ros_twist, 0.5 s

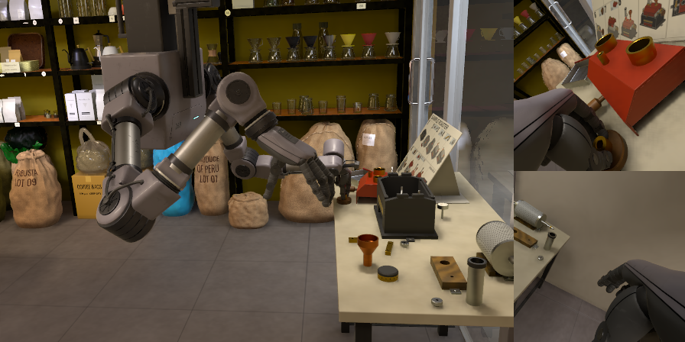R 490 -411 347, 0 0 -100, 100 1 0, 96, tips 15 -12 123, 26 105 124, 5 106 125, -16 106 122, -40 102 103. L 458 533 32, 0 1 -100, -10 -100 -1, 13, tips 14 -30 124, 21 -58 125, 5 -58 125, -12 -43 56, -28 -40 51. Base. Camera 696 -1315 662, -29 92 -27, 96 29 -5

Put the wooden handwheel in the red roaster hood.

right_twist: {linear: {x: 0.000, y: 0.000, z: 0.000}, angular: {x: 0.00, y: 0.00, z: 0.00}}
right_gripper: {position: 0.096}
right_thumb: {thumb_x: 0.000, thumb_y: 0.000, thumb_z: 0.000}
right_index: {index_x: 0.000, index_y: 0.000, index_z: 0.000}
right_middle: {middle_x: 0.000, middle_y: 0.000, middle_z: 0.000}
right_ring: {ring_x: 0.000, ring_y: 0.000, ring_z: 0.000}
right_little: {little_x: 0.000, little_y: 0.000, little_z: 0.000}
left_twist: {linear: {x: 0.000, y: 0.000, z: -0.002}, angular: {x: 0.00, y: 0.00, z: 0.00}}
left_gripper: {position: 0.027}
left_thumb: {thumb_x: -0.003, thumb_y: 0.055, thumb_z: 0.013}
left_index: {index_x: 0.003, index_y: -0.041, index_z: 0.007}
left_middle: {middle_x: 0.000, middle_y: -0.037, middle_z: 0.008}
left_ring: {ring_x: 0.000, ring_y: 0.001, ring_z: 0.003}
left_little: {little_x: 0.000, little_y: 0.002, little_z: 0.003}
cmd_vel: {linear: {x: 0.000, y: 0.000}, angular: {z: 0.000}}
